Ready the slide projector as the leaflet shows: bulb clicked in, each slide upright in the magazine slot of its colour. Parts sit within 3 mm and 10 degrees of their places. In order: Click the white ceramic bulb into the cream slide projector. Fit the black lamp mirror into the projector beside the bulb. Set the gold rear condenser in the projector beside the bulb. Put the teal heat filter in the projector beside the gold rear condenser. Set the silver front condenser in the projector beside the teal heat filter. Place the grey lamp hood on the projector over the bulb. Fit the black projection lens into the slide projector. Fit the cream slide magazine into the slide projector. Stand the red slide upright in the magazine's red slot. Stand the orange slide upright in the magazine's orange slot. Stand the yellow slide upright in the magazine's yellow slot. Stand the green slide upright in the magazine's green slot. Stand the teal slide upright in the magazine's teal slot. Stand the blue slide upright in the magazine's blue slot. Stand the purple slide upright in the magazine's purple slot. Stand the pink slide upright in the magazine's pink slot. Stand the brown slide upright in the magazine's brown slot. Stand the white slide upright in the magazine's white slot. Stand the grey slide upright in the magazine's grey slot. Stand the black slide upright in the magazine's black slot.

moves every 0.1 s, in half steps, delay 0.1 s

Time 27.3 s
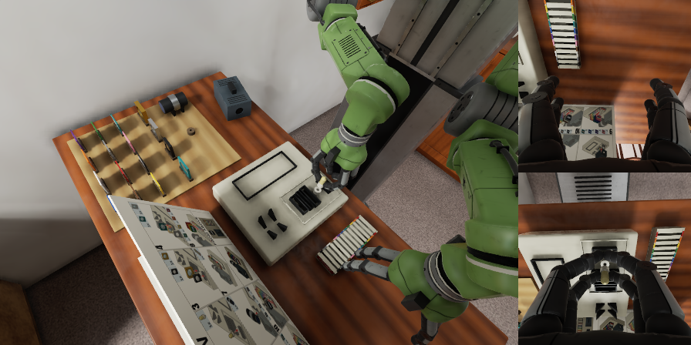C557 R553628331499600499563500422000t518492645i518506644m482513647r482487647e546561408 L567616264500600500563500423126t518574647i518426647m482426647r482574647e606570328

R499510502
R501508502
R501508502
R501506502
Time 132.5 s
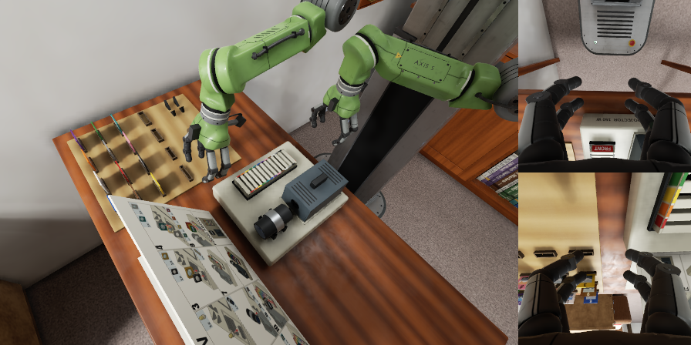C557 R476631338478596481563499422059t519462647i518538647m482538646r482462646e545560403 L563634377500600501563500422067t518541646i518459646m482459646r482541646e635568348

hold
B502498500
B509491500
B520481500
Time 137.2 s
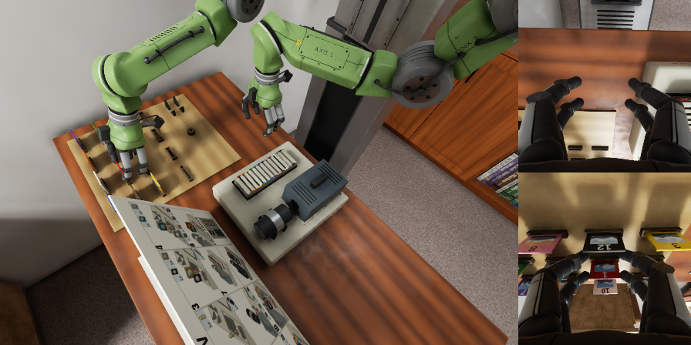C557 R426640342477595481564500423044t519470646i518530646m482532646r482468646e494561406 L513634381500600501562500422067t518541646i518459646m482459646r482541646e585568353

R504452499r500502500 L491482452
R518448503 L489478432
R537452509502500501500m500498500 L487474417
R561462512 L488474405
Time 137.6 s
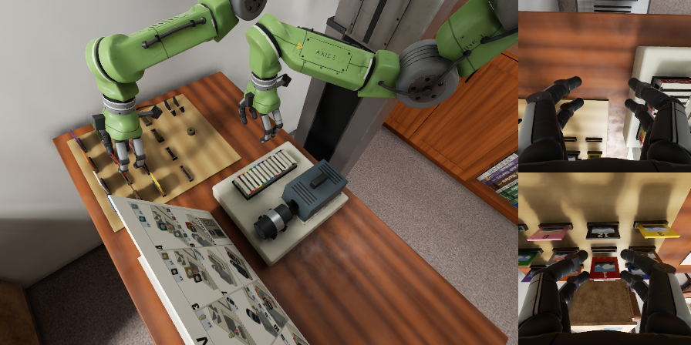C557 R427631342477595481564500423046t519469646i518531646m482532646r482468646e496561408 L510630371500600501562501422067t518541646i518459646m482459646r482541646e586568353

R584470512504500501500 L490476397
R599478510 L496478393
R604482507503500503500m500498500r500503500 L500478392
R606486502503500503500 L507480392
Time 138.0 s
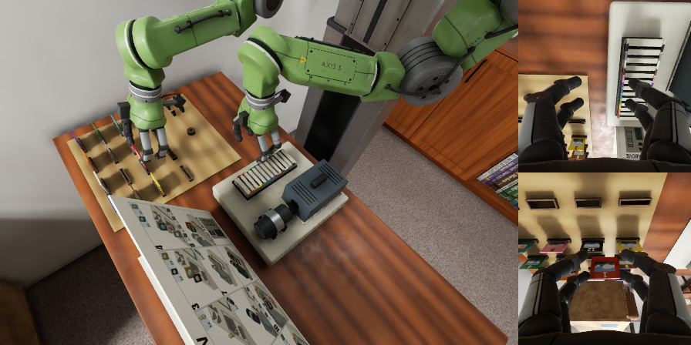C557 R444624344475595483563502423046t519469646i518531646m482532647r482468647e507562415 L508625349500600502562501422067t518541646i518459646m482459646r482541646e585567354

R607486498504500501500 L514482394
R607486492504500501500m500497500 L523482394
R606488487504500501500 L532484397
R608490481504500501500 L543486402
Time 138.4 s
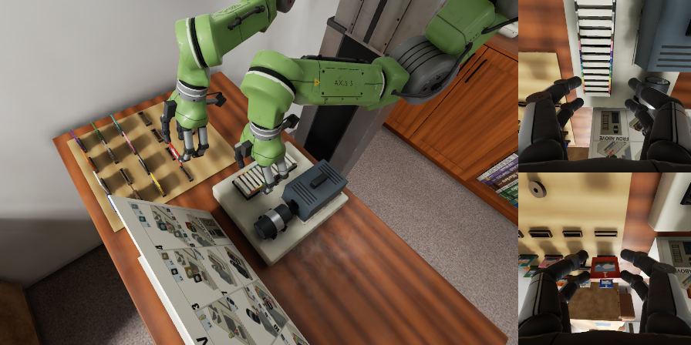C557 R466621344473595485563506423046t519469646i518531646m482532647r482469647e516562423 L511621326500600502562502422067t518541646i518459646m482459646r482541646e582567354

R607490475504500501500m500497500 L553488405
R604492472504500501500 L564488410
R599492467 L572488417
R589496468502500499500 L581490428e504506501
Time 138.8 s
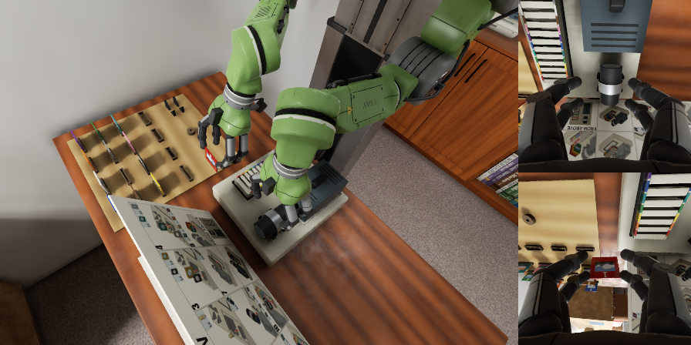C557 R488619339471595488563509423046t519469646i518531646m482532647r482468647e519561423 L522619305499600502562502422067t518541646i518459646m482459646r482541646e581567353

R573500471502500499500m500496499r500503500e504498480 L587492436e505510504
R555506476502500501500e508498471 L593494444e503504503
R538512484 L598494451
R521514492 L602494459
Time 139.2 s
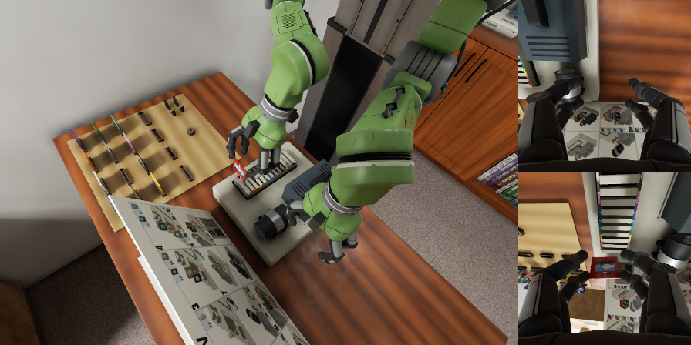C557 R504619332470595489563511423046t519469646i518531646m482531647r482468647e521560416 L540617290499600501562502422067t518541646i518459646m482459646r482541646e581568353

R509512498r500504499 L604496466
R501508502 L606496473
L604496478
L596496484
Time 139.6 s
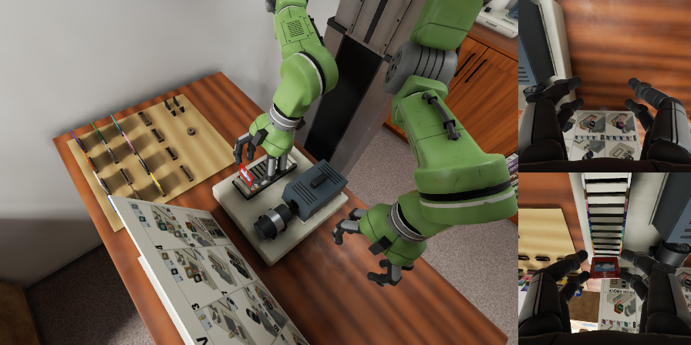C557 R507621331470595490563511423046t519469646i518531646m482531647r482468647e521561415 L562617282499600501562502422067t518541646i518459646m482459646r482541646e582568354

L584498489
Rr500504499 L565498492
L549498496
L532498499
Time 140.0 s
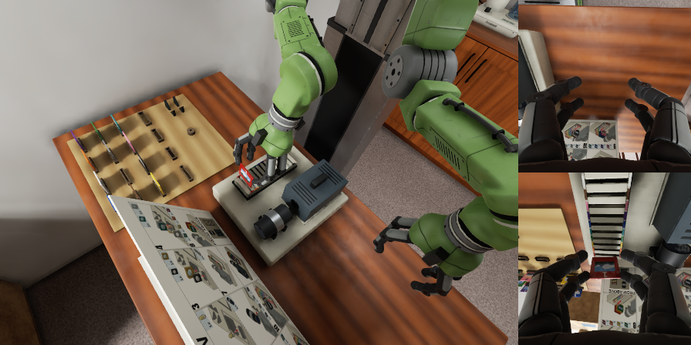C557 R507622331470595489563511423046t519469646i518531646m482531647r482468647e521561415 L580616278499600501562501422067t518541646i518459646m482459646r482541646e582568354

L520498502
L512498501
hold
hold
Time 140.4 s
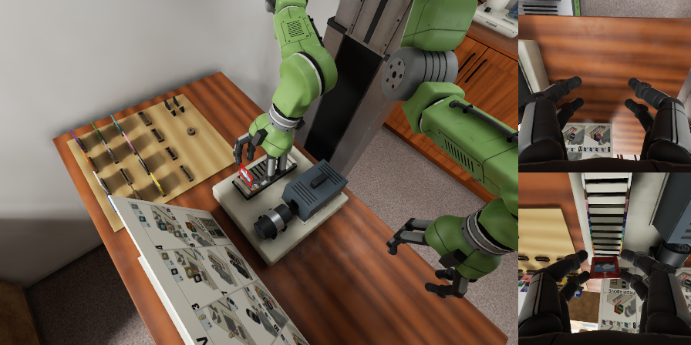C557 R507622331470595489563511423046t519469646i518531646m482531647r482469647e521561415 L586616278500600501563501422067t518541646i518459646m482459646r482541646e582568353

L499498502
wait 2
Rr500504499
Rm500496499
R499500504 L499498504
L498498506
R499498504
